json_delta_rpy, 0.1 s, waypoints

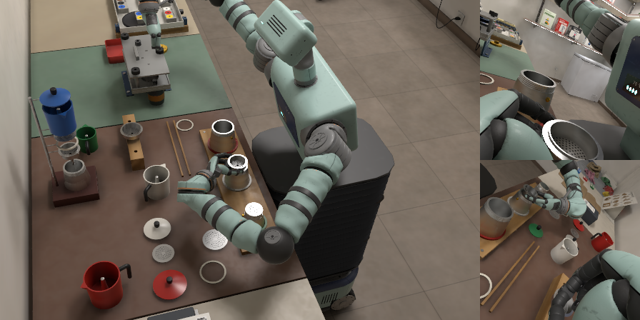R 470 -332 257, 0 0 -100, 9 100 0, 0, tips 14 33 90, 16 42 91, 5 36 58. L 316 85 92, -94 -8 -33, -8 100 -3, 30, tips 13 -12 105, 12 -72 105, 6 -38 53. Base. Camera 655 1101 1177, -23 -67 -70, -96 28 4

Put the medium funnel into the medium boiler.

{"right": {"position": {"x": -0.2, "y": -0.1, "z": 0.3}, "thumb": {"thumb_x": 0.2, "thumb_y": 2.0, "thumb_z": 0.0}, "index": {"index_x": 0.0, "index_y": -1.3, "index_z": -0.5}, "middle": {"middle_x": -0.1, "middle_y": 0.0, "middle_z": 0.8}}, "left": {"position": {"x": -1.1, "y": -0.1, "z": -0.4}, "rotation": {"roll": 0.2, "pitch": -0.4, "yaw": 0.0}, "grip": 0.41, "thumb": {"thumb_x": 0.1, "thumb_y": 1.1, "thumb_z": 0.0}, "index": {"index_x": 0.0, "index_y": -2.0, "index_z": 0.0}, "middle": {"middle_x": 0.0, "middle_y": 1.0, "middle_z": 1.2}}, "base": {"forward": -0.3, "left": -0.1, "turn_left": 0.0}}
